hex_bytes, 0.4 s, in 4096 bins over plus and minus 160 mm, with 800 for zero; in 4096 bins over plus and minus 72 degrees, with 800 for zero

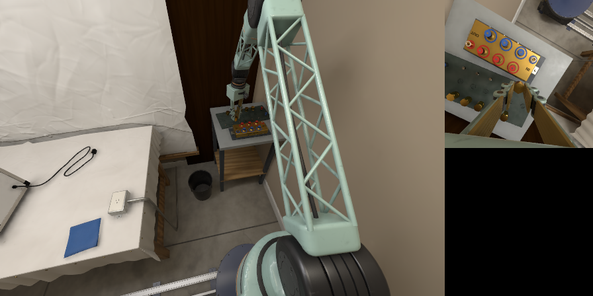R 95 742 924, -1 100 2, -85 1 -53, 28. Camera 859, 0 77 64, 100 0 0

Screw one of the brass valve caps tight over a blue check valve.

BDF7C57AC8007FF656E4F
